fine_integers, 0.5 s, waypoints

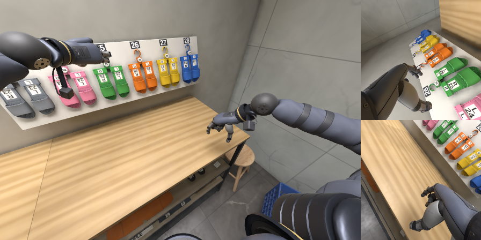R 409 -328 135, 0 0 -100, 82 58 0, 51, tips 15 2 125, 15 92 126, 6 43 75, -10 40 66, -21 39 59. L 726 92 416, 95 15 -28, -16 99 -2, 75, tips 15 -1 124, 24 -92 126, 6 -91 125, -10 -40 66, -22 -39 60. Base. Head -22 40. Camera 128 -32 537, 71 -29 -64, -38 -93 0
40868,-32821,13453,14430,27892,39,5093,1501,164,12484,1521,9184,12567,648,4328,7454,-990,4026,6566,-2132,3940,5921,72584,9245,41589,-1618,18480,982,7538,1468,-116,12407,2351,-9162,12551,625,-9147,12494,-968,-4045,6619,-2157,-3930,5965,0,0,0,-3848,6969

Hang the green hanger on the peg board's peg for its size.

40911,-32854,13419,14429,27891,31,5074,1509,174,12487,1526,9206,12566,615,4359,7387,-997,4053,6520,-2152,3987,5891,71542,9554,41867,-1615,18527,986,7489,1476,-128,12410,2344,-9138,12544,621,-9166,12495,-969,-4046,6622,-2143,-3932,5980,-2,0,-3,-3836,6969
